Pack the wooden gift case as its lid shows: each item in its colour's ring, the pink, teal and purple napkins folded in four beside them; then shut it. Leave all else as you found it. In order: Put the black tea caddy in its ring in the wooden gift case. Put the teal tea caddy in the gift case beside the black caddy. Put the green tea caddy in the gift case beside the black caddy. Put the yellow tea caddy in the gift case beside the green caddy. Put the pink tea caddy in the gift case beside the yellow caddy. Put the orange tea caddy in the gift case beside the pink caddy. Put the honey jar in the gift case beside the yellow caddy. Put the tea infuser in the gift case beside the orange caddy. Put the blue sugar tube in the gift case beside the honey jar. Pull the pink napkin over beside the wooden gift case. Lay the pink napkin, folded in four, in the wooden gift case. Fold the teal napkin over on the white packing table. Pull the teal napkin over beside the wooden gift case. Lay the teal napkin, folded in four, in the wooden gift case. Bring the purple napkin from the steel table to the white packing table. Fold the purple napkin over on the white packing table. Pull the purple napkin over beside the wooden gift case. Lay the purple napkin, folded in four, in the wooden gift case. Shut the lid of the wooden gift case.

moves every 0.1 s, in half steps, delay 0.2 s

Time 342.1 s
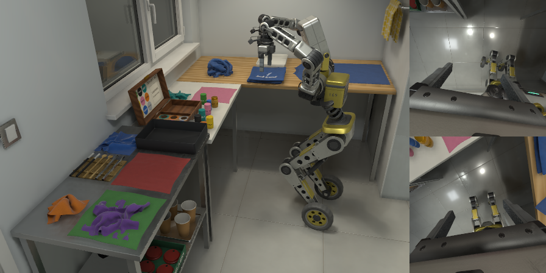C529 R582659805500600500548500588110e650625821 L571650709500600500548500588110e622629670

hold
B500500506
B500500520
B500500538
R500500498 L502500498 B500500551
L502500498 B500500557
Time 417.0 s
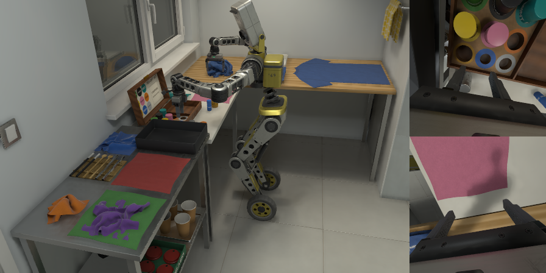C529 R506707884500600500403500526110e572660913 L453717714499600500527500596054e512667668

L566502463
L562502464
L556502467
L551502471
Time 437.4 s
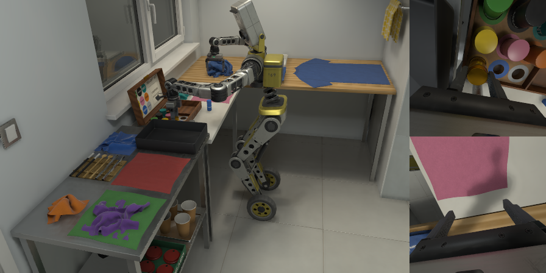C529 R506707884500600500403500526110e572660913 L442721707500600500526500597045e506668673

L500510500
L500510500
L500510500
L500510500
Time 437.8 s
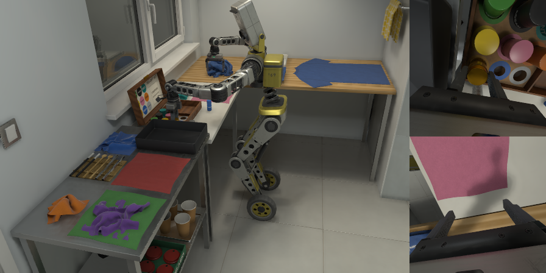C529 R506707884500600500403500526110e572660913 L442723707500600500526500597045e506668673

L500508500
L500508500
L500510500
L500514500
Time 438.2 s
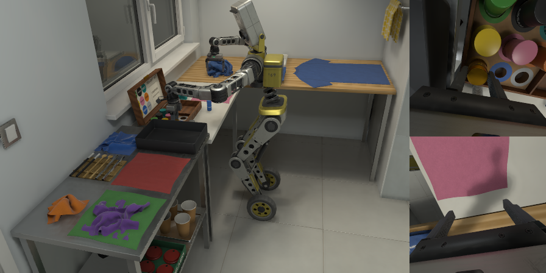C529 R506707884500600500403500526110e572660913 L442725707500600500526500597045e506669673

L500500500
hold
hold
hold
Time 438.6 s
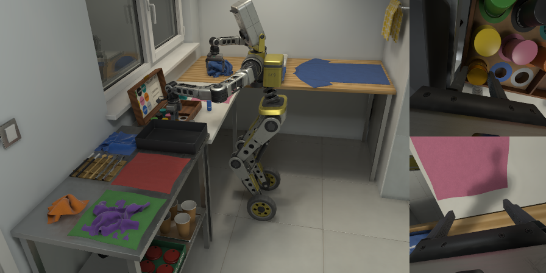C529 R506708884500600500403500526110e572660913 L442725707500600500526500597045e506669673

hold
hold
L500500500500500500510
hold
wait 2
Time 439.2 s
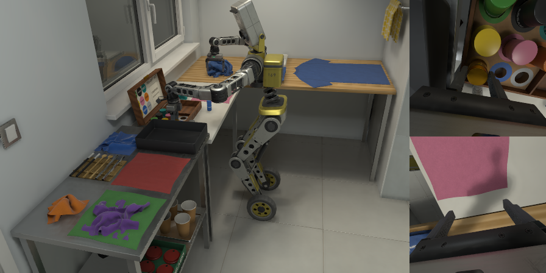C529 R506707884500600500403500526110e572660913 L442725707500600500526500597055e506669673

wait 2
L500496500
L500486500
L500472500
L500462500
L500464500
